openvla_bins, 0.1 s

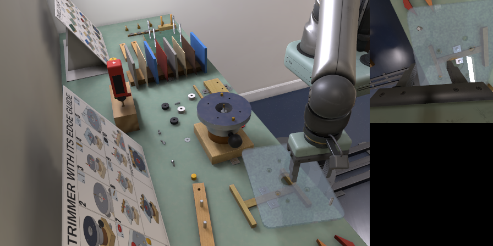R 288 117 675, 12 73 67, -99 14 2, 67. Base. Camera 641, -5 -75 -66

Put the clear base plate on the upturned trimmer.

127 123 124 129 138 138 132 128 128 128
